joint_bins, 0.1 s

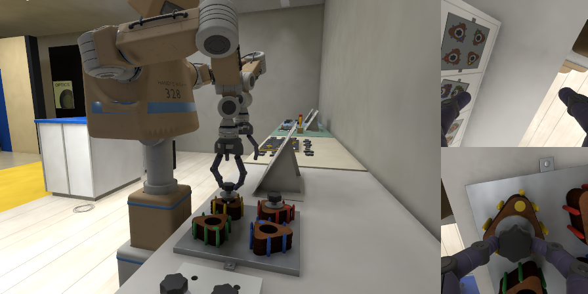R joints 101 3 -118 111 -61 0 -152, 295 -96 108, 0 0 -100, 98 -21 0, 33, tips 0 -24 145, 0 25 146. L joints 106 21 -119 129 -63 -3 -143, 277 185 135, 0 0 -100, -92 -40 0, 102, tips 0 60 146, 0 -59 147. Torso joints 619. Base. Camera 484 -810 352, -28 94 -17, 96 29 0

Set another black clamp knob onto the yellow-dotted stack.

128 128 128 128 128 128 126 36 128 128 128 128 128 128 128 128 128 128 128 128 128 206 128 128 128 128 128 128 128 128 128 128
